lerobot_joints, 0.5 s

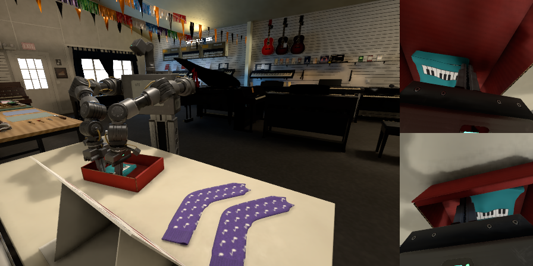R joints 95 -3 -123 59 -58 22 78, 622 -39 824, 1 8 -100, -98 18 0, 2. L joints 93 -1 -122 53 -57 28 51, 639 57 822, -2 -16 -99, 98 -18 0, 3. Torso joints 687. Base. Camera 1323 555 1254, -94 -16 -30, -16 99 -2
{"right_j1.pos": 95.4, "right_j2.pos": -3.5, "right_j3.pos": -123.2, "right_j4.pos": 59.1, "right_j5.pos": -58.3, "right_j6.pos": 22.2, "right_j7.pos": 78.1, "right_grip.pos": 2, "left_j1.pos": 93.3, "left_j2.pos": -1.1, "left_j3.pos": -122.5, "left_j4.pos": 52.7, "left_j5.pos": -57.3, "left_j6.pos": 27.6, "left_j7.pos": 50.5, "left_grip.pos": 3, "t1.pos": 687.2, "forward.pos": 0.0, "left.pos": 0.0, "turn_left.pos": 0.0}

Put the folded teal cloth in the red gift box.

{"right_j1.pos": 95.3, "right_j2.pos": -4.3, "right_j3.pos": -124.0, "right_j4.pos": 57.6, "right_j5.pos": -59.0, "right_j6.pos": 23.0, "right_j7.pos": 78.0, "right_grip.pos": 16, "left_j1.pos": 93.4, "left_j2.pos": -1.9, "left_j3.pos": -123.3, "left_j4.pos": 51.2, "left_j5.pos": -57.6, "left_j6.pos": 28.6, "left_j7.pos": 49.9, "left_grip.pos": 16, "t1.pos": 687.0, "forward.pos": 0.0, "left.pos": 0.0, "turn_left.pos": 0.0}
